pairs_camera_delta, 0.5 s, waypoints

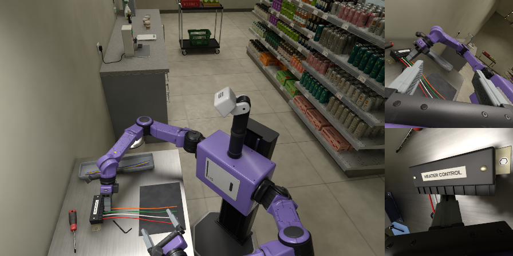R -388 368 1113, -5 98 17, -14 -18 97, 3. L -118 325 822, -49 -50 71, 79 -60 13, 94. Base. Camera 1044, 2 -77 -63

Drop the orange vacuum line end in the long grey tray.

R: position x=+30 y=-23 z=-5 rotation rx=+0.1 ry=+0.0 rz=-0.4 grip=-3 | L: position x=+1 y=-1 z=+0 rotation rx=+0.0 ry=-0.1 rz=+0.1 | base forward=+0 left=+0 turn_left=+0.0
